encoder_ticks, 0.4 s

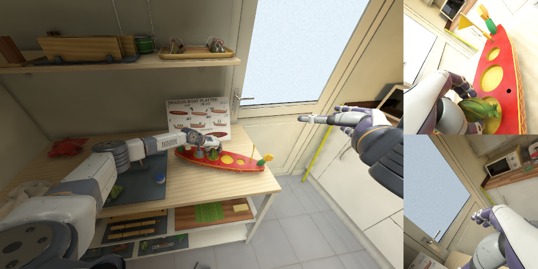R joints 89 48 -69 137 -150 91 -27, 539 -111 489, 71 62 -33, 67 -75 1, 96, tips 15 -12 123, 21 106 124, 4 106 125, -13 107 122, -28 104 102. L joints 62 41 -77 68 90 -29 -37, 704 213 79, 28 -3 -96, -63 75 -20, 38, tips 15 -18 124, 24 -73 125, 7 -68 125, -10 -42 56, -22 -42 51. Torso joints 809. Base. Head 24 38. Camera 129 35 673, 72 32 -62, 40 -91 0
3066,2598,1265,3602,347,3083,1738,96,15,-12,123,21,106,124,4,106,125,-13,107,122,-28,104,102,2753,2512,1170,2827,3073,1721,1629,38,15,-18,124,24,-73,125,7,-68,125,-10,-42,56,-22,-42,51,809,0,0,2048,2319,2480

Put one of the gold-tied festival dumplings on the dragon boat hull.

3066,2598,1265,3602,347,3083,1738,96,15,-12,123,21,106,124,4,106,125,-13,107,122,-28,104,102,2735,2503,1183,2808,3099,1728,1585,23,16,-28,122,23,-67,124,7,-64,124,-11,-43,56,-22,-42,51,809,0,0,2048,2319,2480
